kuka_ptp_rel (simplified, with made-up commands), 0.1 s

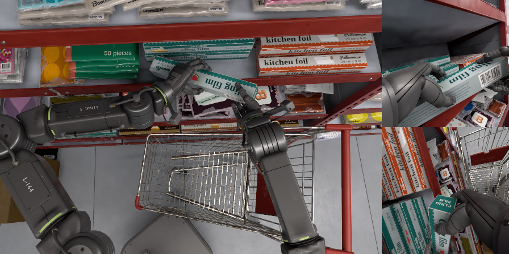R joints 95 -15 -89 52 -94 50 -16, 578 298 1274, 25 95 -21, 26 -28 -93, 42, tips 13 12 105, 18 66 105, 4 66 104, -11 65 102, -23 65 92. L joints 86 95 -91 125 22 -36 105, 526 388 1259, 63 -29 -72, -74 -49 -46, 43, tips 13 -15 104, 20 -71 105, 5 -69 105, -9 -36 47, -19 -35 43. Torso joints 898. Camera 303 165 1986, 16 19 -97, 78 -63 0

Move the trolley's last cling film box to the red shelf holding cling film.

R: PTP_REL {A1 0.03, A2 0.49, A3 -0.08, A4 0.73, A5 -0.12, A6 -0.01, A7 0.32}
R: GRIP(43.0)
R: SET_thumb({thumb_x -0.7, thumb_y -3.9, thumb_z 0.0})
R: SET_index({index_x 0.0, index_y 1.7, index_z -0.1})
R: SET_middle({middle_x 0.0, middle_y 1.5, middle_z 0.0})
R: SET_ring({ring_x 0.0, ring_y 1.5, ring_z -0.1})
R: SET_little({little_x -0.1, little_y 1.7, little_z 0.0})
L: PTP_REL {A1 -0.02, A2 -0.03, A3 0.00, A4 -0.06, A5 0.00, A6 0.03, A7 0.00}
L: GRIP(28.5)
